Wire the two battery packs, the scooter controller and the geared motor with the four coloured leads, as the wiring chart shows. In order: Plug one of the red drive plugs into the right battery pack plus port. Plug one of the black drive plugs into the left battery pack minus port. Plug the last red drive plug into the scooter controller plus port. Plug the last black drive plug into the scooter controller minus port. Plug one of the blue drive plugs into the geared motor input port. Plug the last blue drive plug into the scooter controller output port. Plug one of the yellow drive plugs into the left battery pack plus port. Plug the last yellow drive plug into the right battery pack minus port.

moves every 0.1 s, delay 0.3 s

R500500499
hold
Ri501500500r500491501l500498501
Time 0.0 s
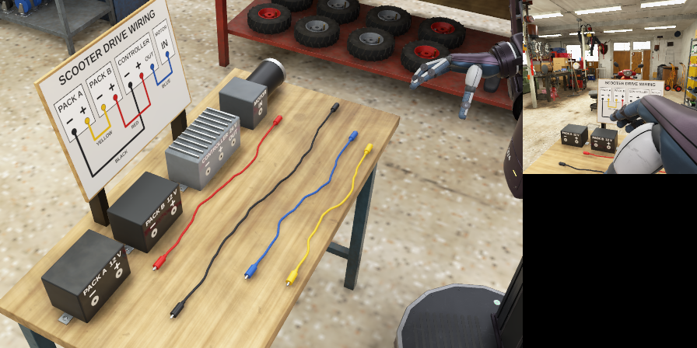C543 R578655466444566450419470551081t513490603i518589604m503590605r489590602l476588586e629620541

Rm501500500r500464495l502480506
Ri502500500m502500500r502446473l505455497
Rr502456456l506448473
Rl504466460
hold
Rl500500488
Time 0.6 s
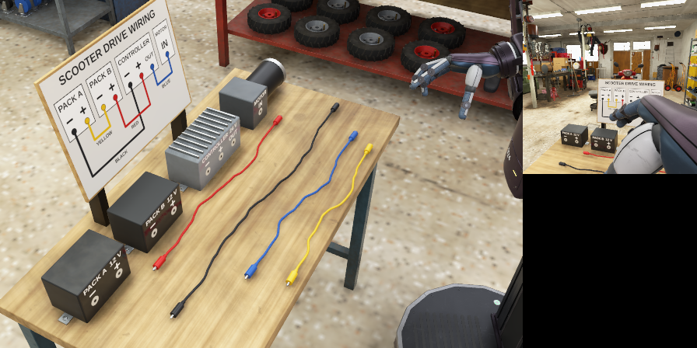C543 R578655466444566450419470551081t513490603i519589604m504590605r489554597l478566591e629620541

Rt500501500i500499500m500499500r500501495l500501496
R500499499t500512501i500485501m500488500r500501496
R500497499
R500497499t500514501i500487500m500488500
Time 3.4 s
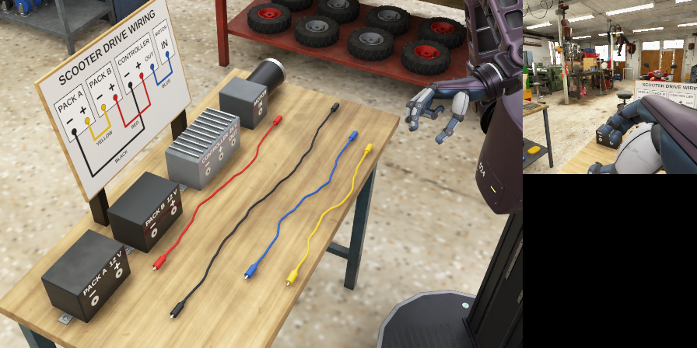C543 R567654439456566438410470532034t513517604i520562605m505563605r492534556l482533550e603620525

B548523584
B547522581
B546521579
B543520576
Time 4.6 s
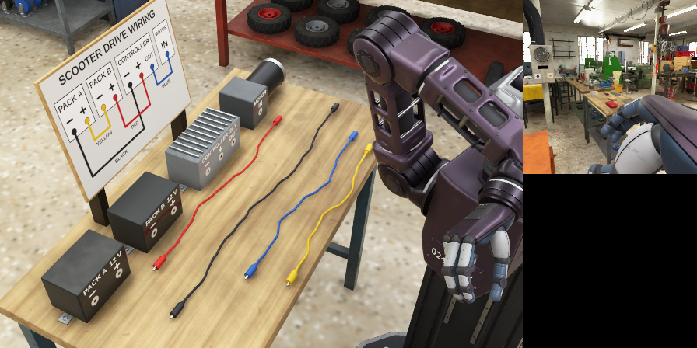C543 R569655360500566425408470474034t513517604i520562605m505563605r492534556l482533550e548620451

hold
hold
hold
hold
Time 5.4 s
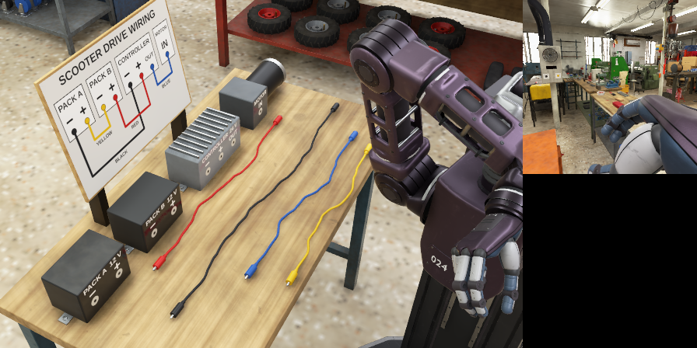C543 R570654356502566425409470471034t513517604i520562605m505563605r492534556l482533550e546620444

R499500499500499499500
R498501498500499497500
R496501497501498495500e485506496
R495501497501497493500e479508495
R492501496501497491500e474511495
R490502496501497490500e471513496
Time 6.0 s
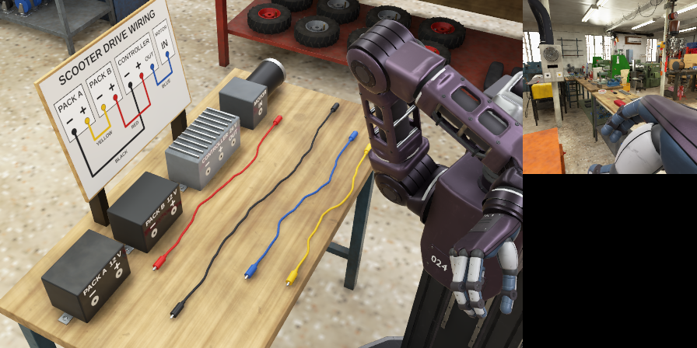C543 R570655356505566425409472470034t513517604i520562605m505563605r492534556l482533550e545621444

R487503495500496489500e468517496
R483503495500496487500e464521496
R479504495500496485500e460525497
R475505495500497484500e459530498
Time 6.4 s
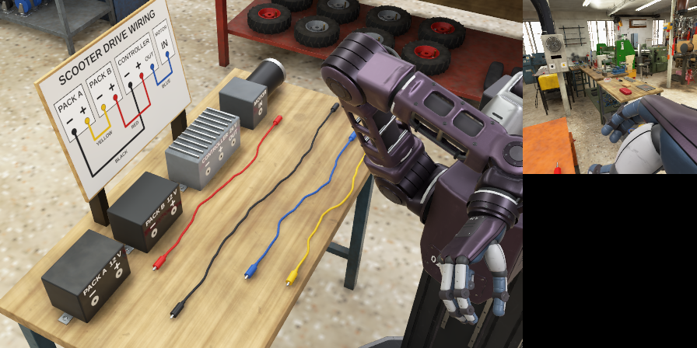C543 R567655355516565426407485466034t513517604i520562605m505563605r492534556l482533550e535625442

R470507495499498483500e458535499
R465509496499499483500e458540502
R459513497499501482500e459545505
R453518498498502481500e461551509
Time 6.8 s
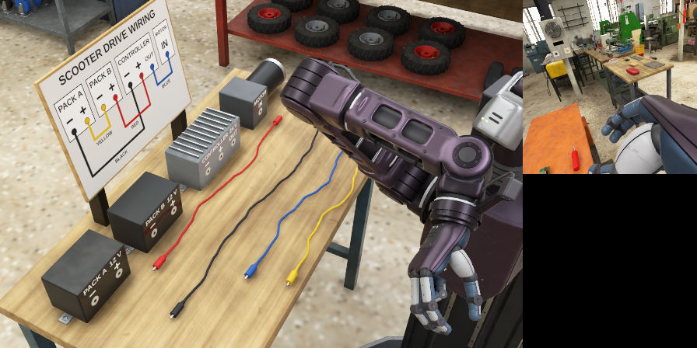C543 R558657353534560427408504461034t513517604i520562605m505563605r492534556l482533550e520635441

R448522500498504481500e465553514
R443528503498506482500e468557519
R440534508499508483500e474557523
R437542512500510484500e479559528
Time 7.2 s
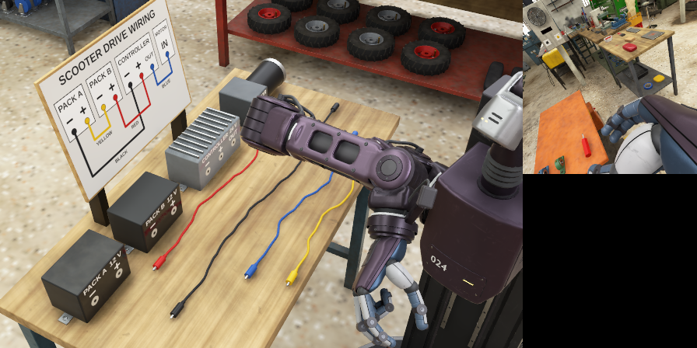C543 R541662352547548426412527462034t513517604i520562605m505563605r492534556l482533550e504652443

R435548518501512485500e485558534
R435554525502514486500e492554538
R437559533503515488500e498549544
R440563540505516490500e505545547
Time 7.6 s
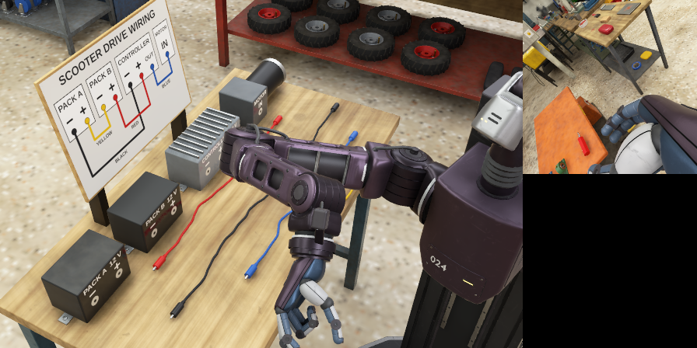C543 R516677355548536420417547472034t513517604i520562605m505563605r492534556l482533550e492675452

R443565548508516493500e510538550
R449566555510516495500e515528551
R455564560512516497500e518518551
R461560566514516498500e520508548
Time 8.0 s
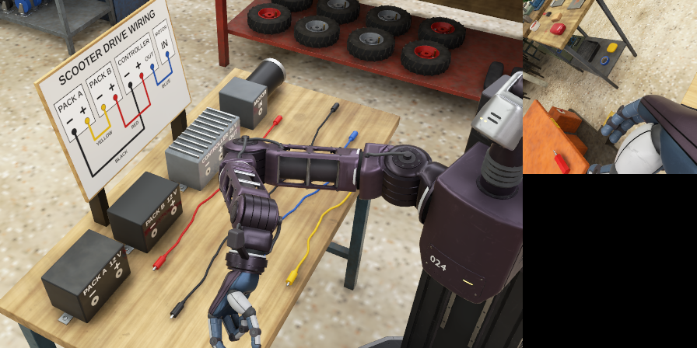C543 R489701369536533413422562492034t513517604i520562605m505563605r492534556l482533550e491696469

R467554569515514500500e521499544
R472548572517512502500e522491541
R477540571519510503500e521483536
R483531568520508504500e520476529
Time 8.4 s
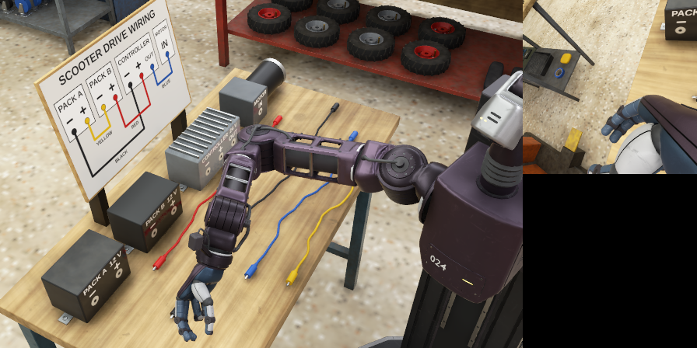C543 R470726394518547413425564519034t513517604i520562605m505563605r492534556l482533550e498704489

R486524564520506505500e516473523
R489518561521504505500
R490512555521501505500
R492507548521499505500
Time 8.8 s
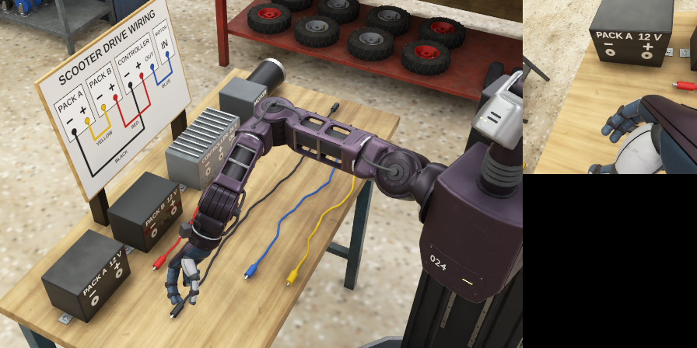C543 R461742423505568427426552543034t513517604i520562605m505563605r492534556l482533550e506698504

R494502539520498504500e504460498
R495499532519497504500e500454490
R495498526520494504500e497454484
R496497519519493503500e496466483
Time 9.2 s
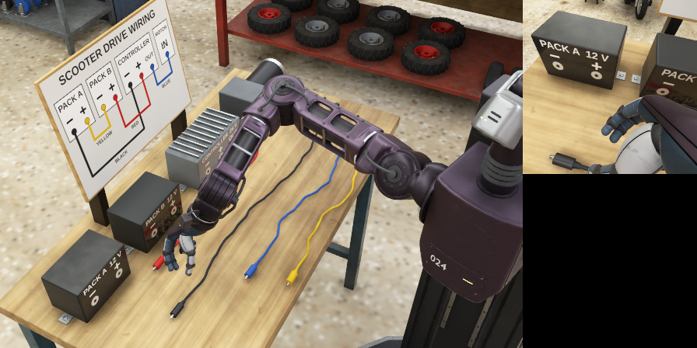C543 R456747445499585448424533556034t513517604i520562605m505563605r492534556l482533550e511689510

R497497515516494502500e497476486
R497497511514494501500e496480485
R497497507512494501500e495483484
R498498503511494501500e495486485
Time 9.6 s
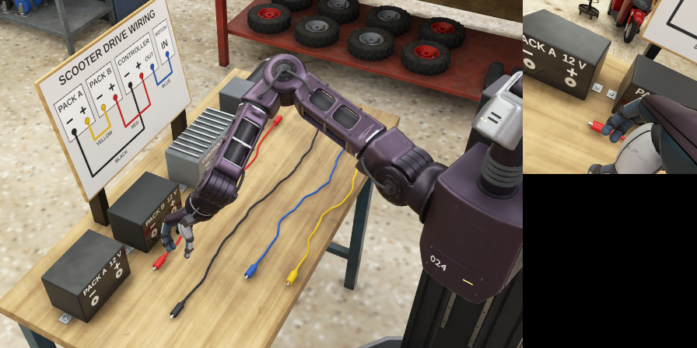C543 R454747456497596471419515556034t513517604i520562605m505563605r492534556l482533550e511673505

R499499502509495501500e496488487
R499499501507495501500
R500499500506496500500e497494491
R500499499504497500500
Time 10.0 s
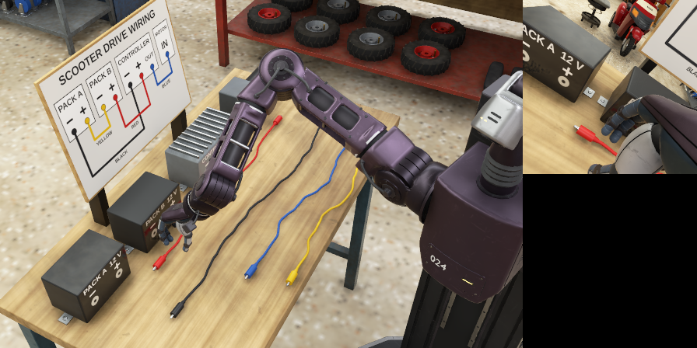C543 R453746459497599487414504551034t513517604i520562605m505563605r492534556l482533550e509665499

hold
R500500499501499500500
R501500500
hold
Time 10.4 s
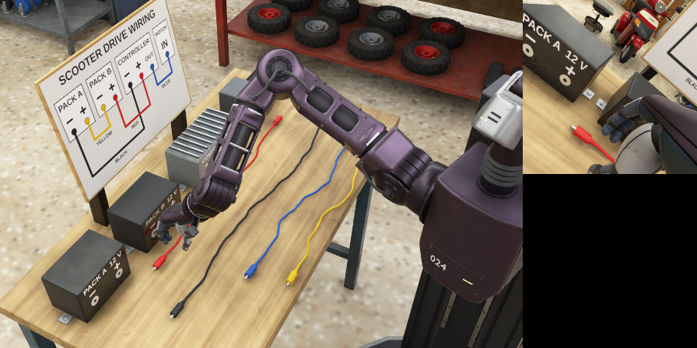C543 R452746460497600494411500546034t513517604i520562605m505563605r492534556l482533550e508662495

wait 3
R494504500
R487509501500501501500
R483518501e488516493
R483525501500501500500e487520492
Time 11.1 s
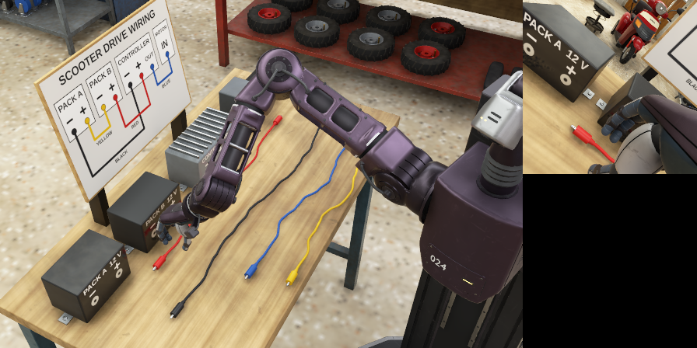C543 R452746460498600495411500546034t513517604i520562605m505563605r492534556l482533550e508662495

R488527500
R494526500
R498521500500500501500
R500517500t500501500m500499500
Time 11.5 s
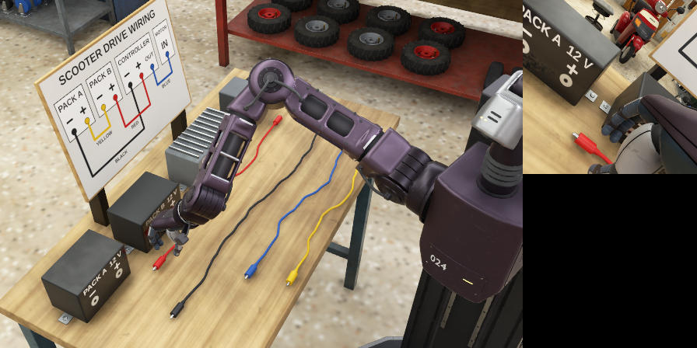C543 R446753460497600495412500547034t513517604i520562605m505563605r492534556l482533550e504668492

R501509499t500507499i500497500m500497499r500500499l500500499
R503503498t501514497i499494499m500493498r500500498l500500498
R504500498t502526492i499487497m500487496r500500497
R504500498t504531486i498483495m499484494l501500498
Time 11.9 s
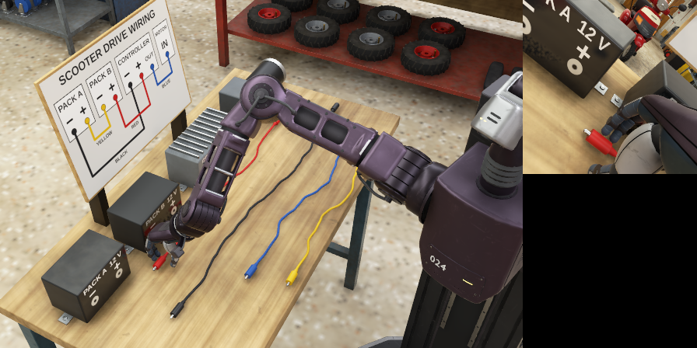C543 R444762460497600495412500547034t513517604i520562605m505563605r492534556l482533550e501675491

R501500500t499490503i501503501m500503502r500500502l500500501
R499501501t498484504m500505502r500500502
Rt498482504i501505502m501505502
Rt499491502r500500501
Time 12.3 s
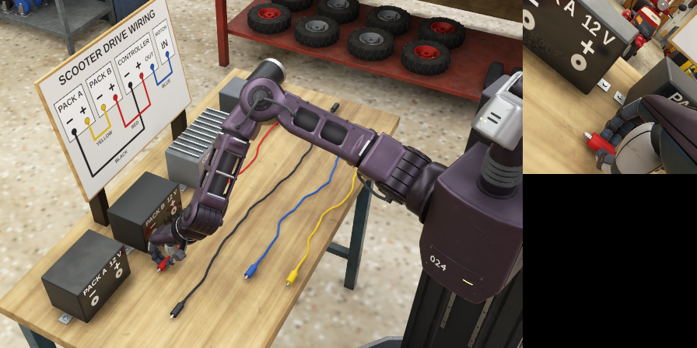C543 R445763460497600495412500547010t514533601i519555604m505555603r492534553l482533548e500675491

R500499499t500499500i500501500m501500500
Rt501503499i500499499
Rm500499500
Ri500499500
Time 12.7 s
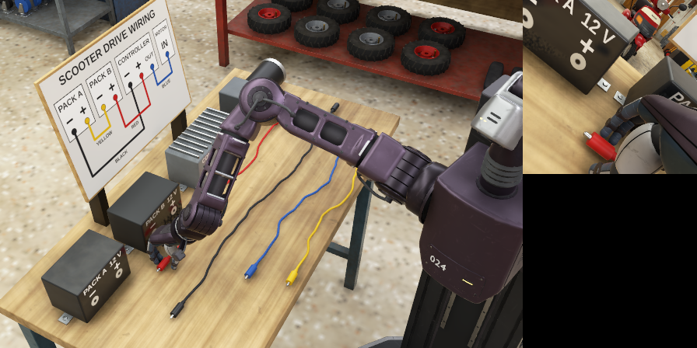C543 R444764460497600495412500547030t512517605i520560606m505559605r492534555l482533550e500675491

R501500500
R501501500
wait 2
Rt500503500i500497500m500498500
Ri500498500r500500499
R501500499t500508499i500496499m499496499r500500498l501500498
Rt501511497i499494498m499494498r500500497
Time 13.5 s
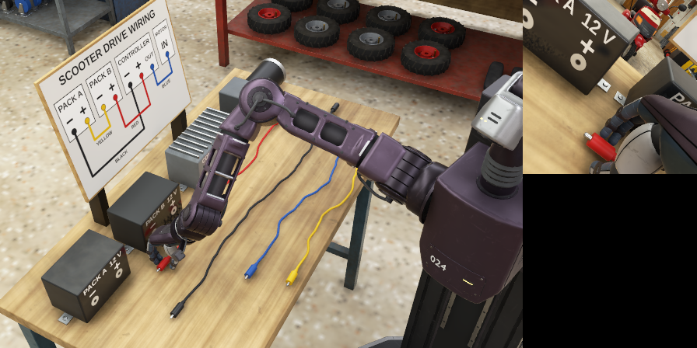C543 R444764460497600495412500547026t513520604i520558605m506558605r492534556l482533550e500676490

Rt500506499i500496499m500496499
R501499500t500506498i500496499m500496499r500500498l501500498
R502498500r500500498
R504491501t501507498i499496499m500496499r500500498l500500498
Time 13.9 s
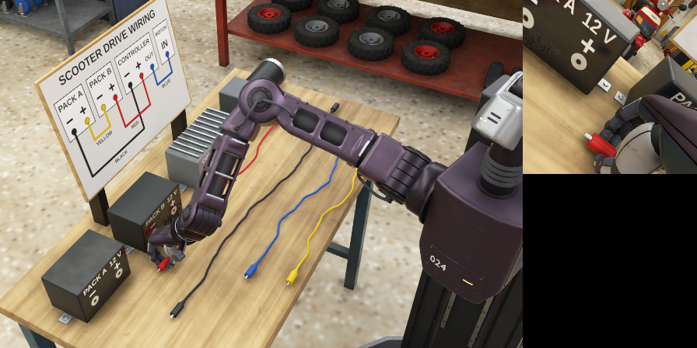C543 R444764460497600495412500547015t513527603i520554604m505554604r492534554l482533548e500676490

R506483503499502501500r500500498l500500498
R510480507495509506500m500496499r500500498
R513483509491516510500r500500498l500501498
R516487510489522511500r500501498
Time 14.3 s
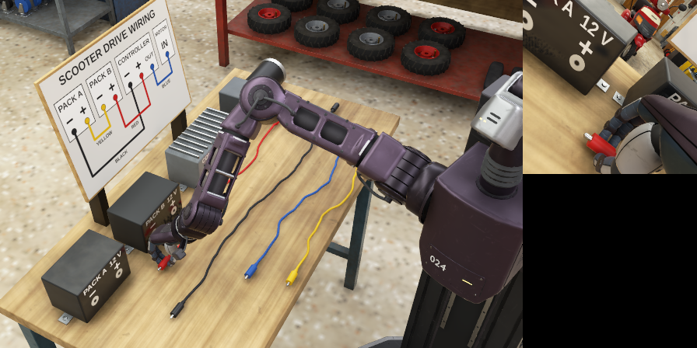C543 R445762460497600495412500547013t513528603i520553604m505553604r492533551l483533546e501675491

R518489512487525510500t500507498
R520491513486527507500
R520492514486528504500
R520493515486528501500r499501499l500501499
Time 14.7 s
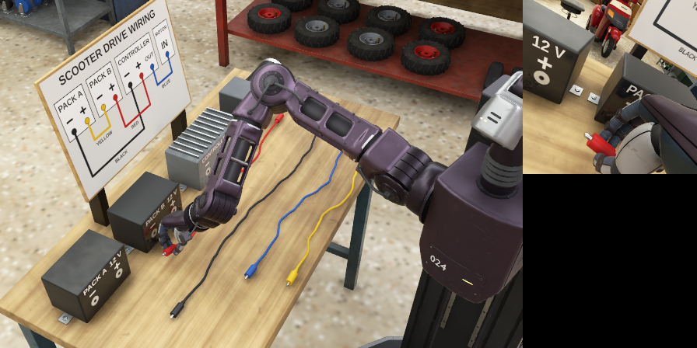C543 R450755464482597484426497567012t513528603i519552604m505553604r492534549l482534544e506674499

R519495515486528499500
R519496515485528497500
R518498515485527495500
R517499515485526493500
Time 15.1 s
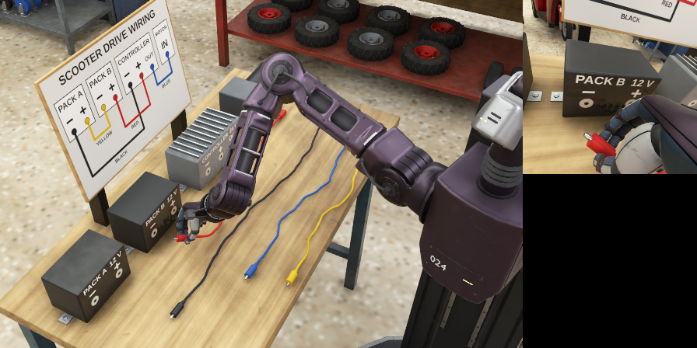C543 R457752470469592475456510589012t513528603i519552604m505553604r492535548l482534543e510670503

R516501514485525491500t501507498r500501499
R514502514483525490500
R512503513483524489500
R509505512483521489500
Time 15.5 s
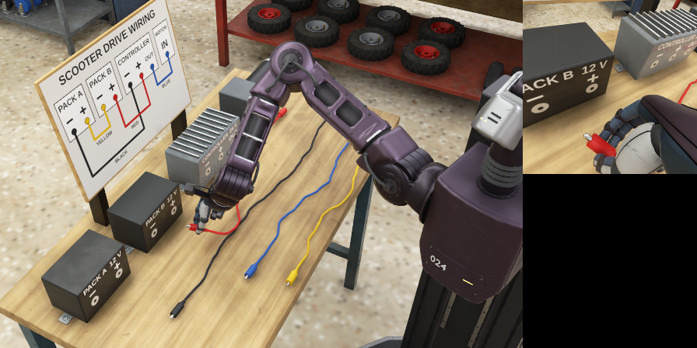C543 R464752476465588468494532595012t513528603i519552604m505553604r491535548l482535543e515665506

R506507511484518489500
R502509508487514491500
R499508505491509494500
R499505502496504497500
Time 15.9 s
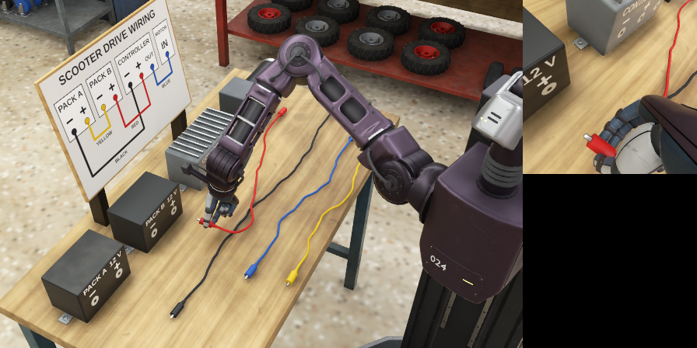C543 R468753481466584458529552581012t513528603i519552604m505553604r491536547l482535543e520663509

hold
R501500499
hold
hold
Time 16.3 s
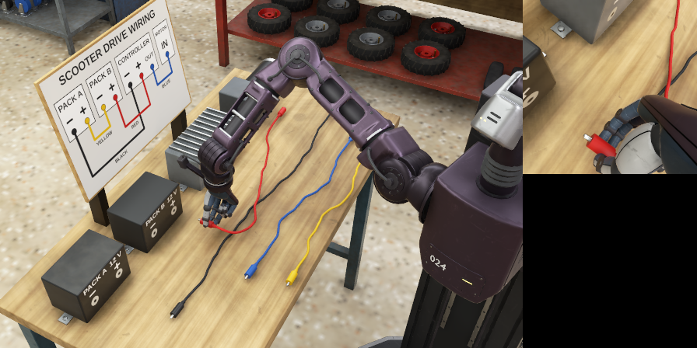C543 R468756483467582453541557571012t513528603i519552604m505553604r491536547l482535543e520666511

R489500505500500499500
R477500510
R471501513
R472500513m499495498
R479500510500500500500
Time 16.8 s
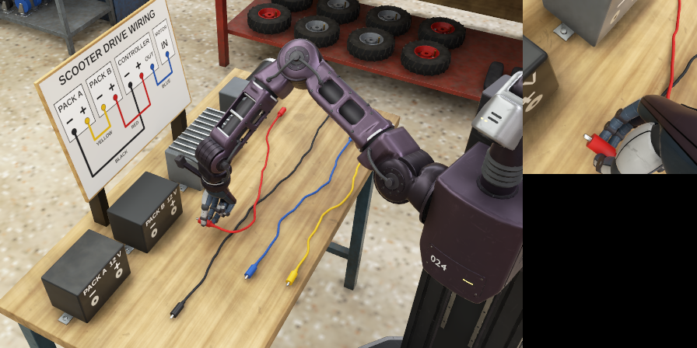C543 R465756485468582453542557571012t513528603i519552604m505553604r491536547l482535543e520667511

R486499507
R492499504
R495499502
R496499501
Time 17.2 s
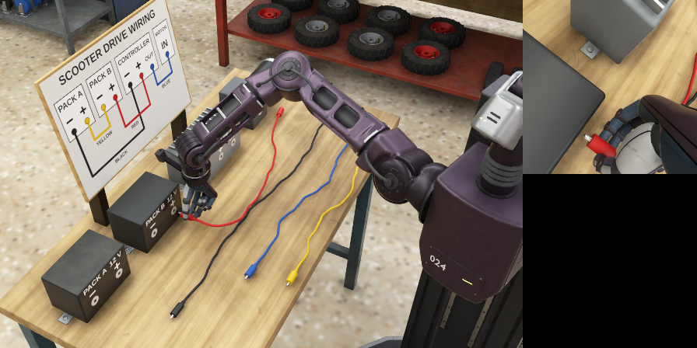C543 R455756490469582453542557571012t513528603i519552604m505552604r491536547l482535543e516674511

R497499500
R498499500
R500500500
hold
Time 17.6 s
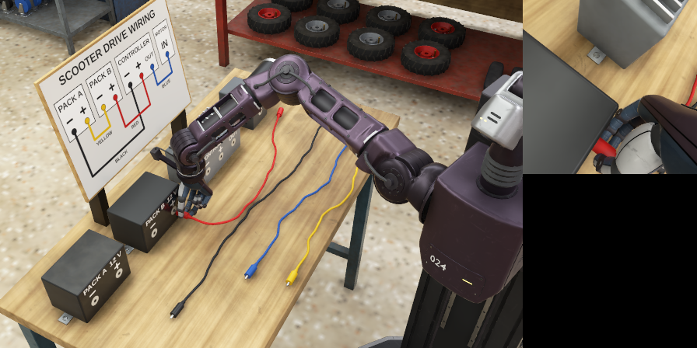C543 R452756491468582453542557571012t513528603i519552604m504552604r491536547l482535543e515676511

hold
hold
Rt504518493i499492498m500491496r500500501l500500501
Rt506531484i498485495m500484492
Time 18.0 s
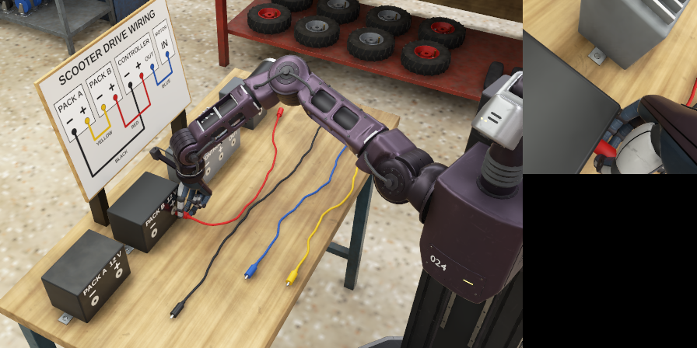C543 R452756491468582453542557571012t512528603i519552604m504552604r491536547l482535543e515677511

R499499500t507536479i498482493m500481490
R496499501t507536478i498482492m499480489
R494498502500500501500t507536478i497481491r500500499l500500499
R493498502i496481492
R492497502m499479489
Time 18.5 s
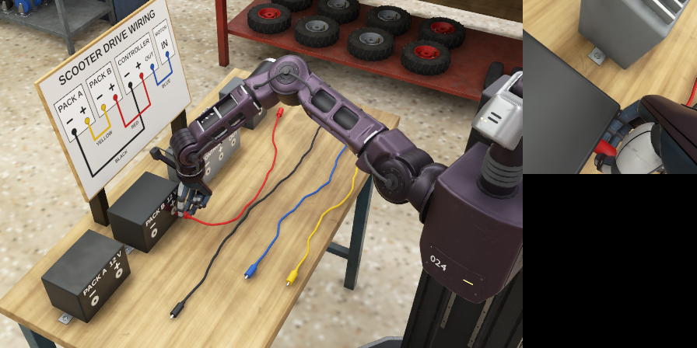C543 R452756491468582453542557571010t512529603i519551605m505552604r491536548l482535544e515677511

R491497502
R491498502
Rt510535478i498479490m500479488r500501500
hold
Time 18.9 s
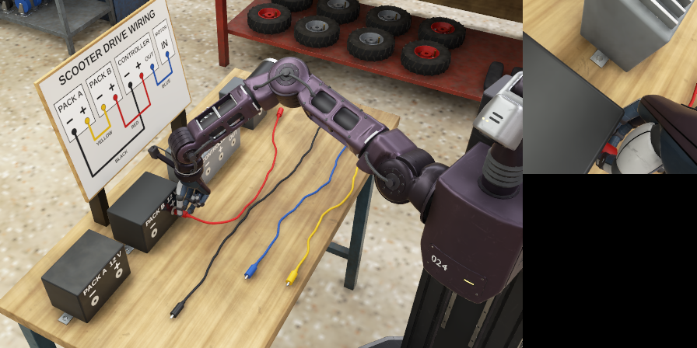C543 R451756492468582453542557571010t511530603i520551605m505552604r491536547l481535543e514678511

R499500500
R501500499
hold
R500500499
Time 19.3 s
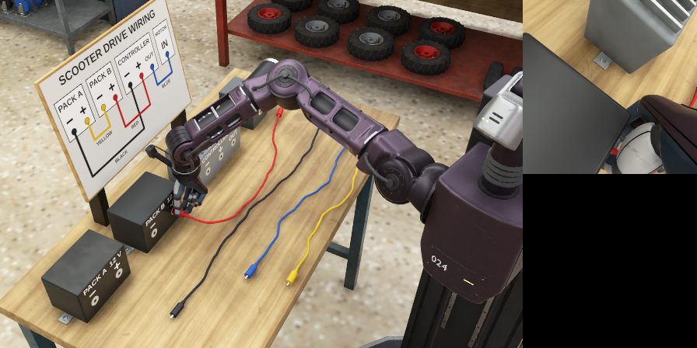C543 R450756492468582453542557571010t510530603i516552605m505552605r492536547l481535543e514679510

hold
hold
R501500499
R503500498
hold
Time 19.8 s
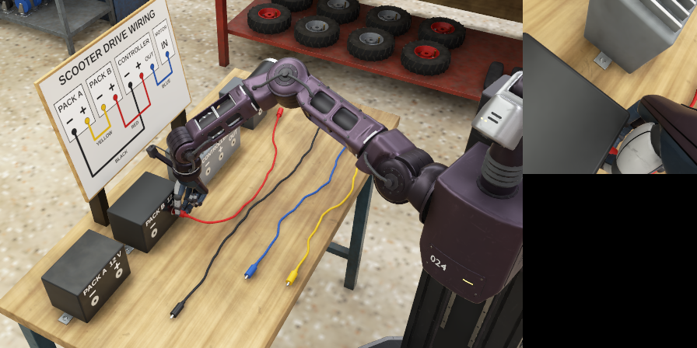C543 R450756492467582453541557571010t511530603i516551605m505552604r492536547l481535543e514678511

Rt507528486i501482492m499484491
Rt502510497i501494499m499494498
Rt499499500i499501500m500501500
Rt499497500i498503500m500503500
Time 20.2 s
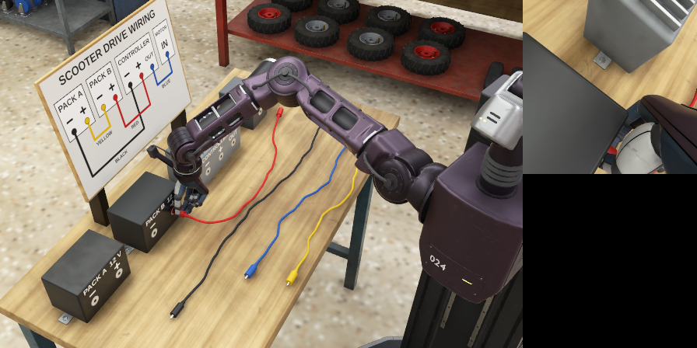C543 R450756492467582453541557571010t512529603i516551605m505552604r492536547l481535543e514677511

Rt499497500i499505500m500505500
Ri499504500
Ri500501500m500501500
Rt501497500i501500500r500500502l500500501
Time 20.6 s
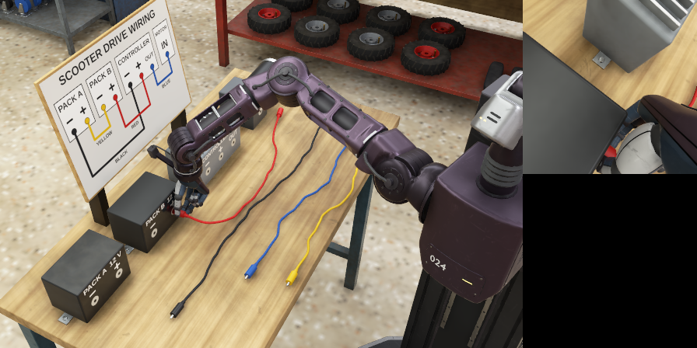C543 R450756492467582453541557571015t512526603i515553605m505554605r492536547l481535543e514677511

R501499499t501497501i503500500m501500500r500498505l501498505
R503499498t501497501i502501500r500499503l501499503
R504498498i503501500r500498505l501498503
Rr500499504l500500503
hold
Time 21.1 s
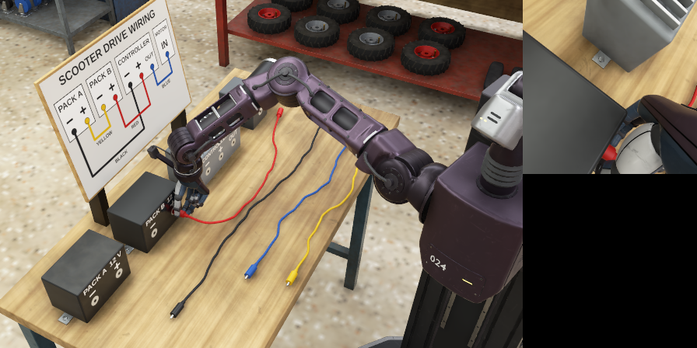C543 R451756492467582453541557571020t512523604i516556605m505556605r492536549l481534544e514677511

Rl500500502
Rr500500501l500500501
hold
R503494498t501498500i501502500m500502500l500500501
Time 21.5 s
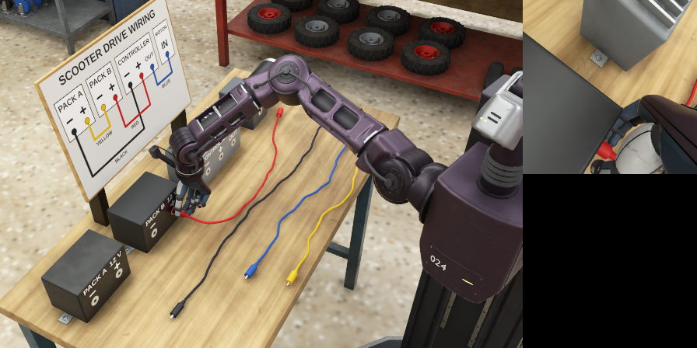C543 R452756491467582453541557571023t512522604i519557605m506557605r492534554l482533548e515676511

R507483498
R513469495502500502500
R518458491505500505500
R523454485508500509500
R526456481511500512500
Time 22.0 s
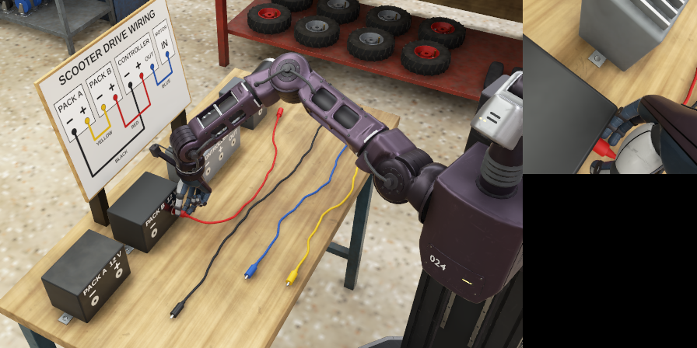C543 R452753491467582453541557571025t513520604i520558605m506558605r492534555l482533550e516674511

R525465480511500512500
R522476482508499509500
R515487487504499505500
R507495494502500502500
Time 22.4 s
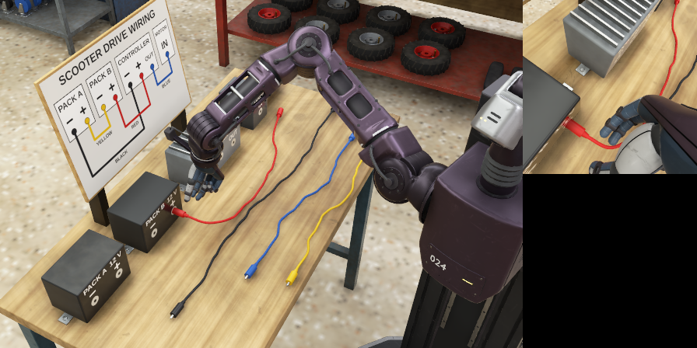C543 R459738487460582460537555575027t513520604i520559605m506559605r492534555l482533550e525657510

R502499498
hold
hold
hold
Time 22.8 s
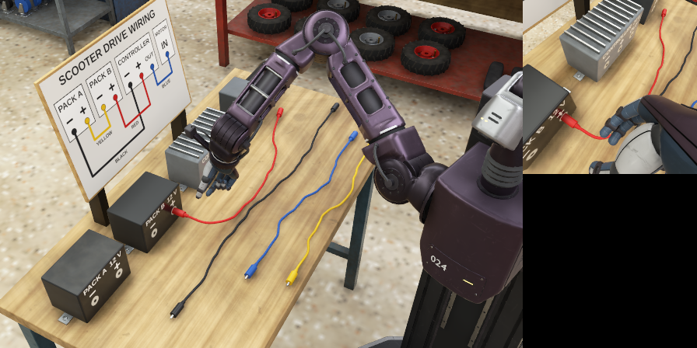C543 R467729482450581468530551581027t513520604i520559605m506559605r492534555l482533550e530649507

hold
R500499499
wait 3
B500500503
B498498510
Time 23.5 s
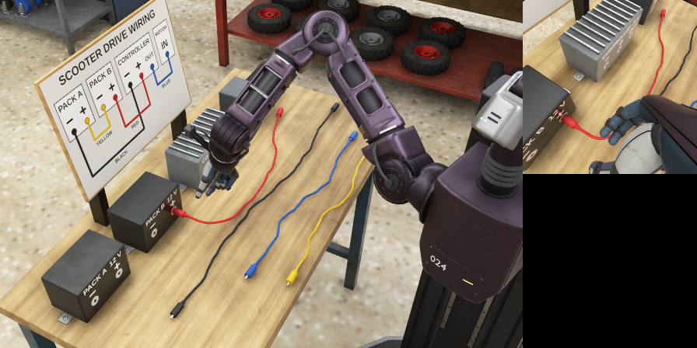C543 R467729482451581468530551581027t513520604i520559605m506559605r492534555l482533550e530649507

B496496522
B495494535
B494492545
B492490555
B491488563
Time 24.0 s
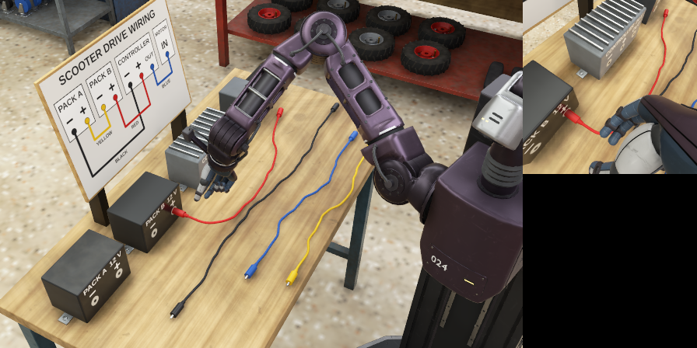C543 R466729478451581467528551582027t513520604i520559605m506559605r492534555l482533550e528649506

B490487571
B489486576
B488485580
B489485580
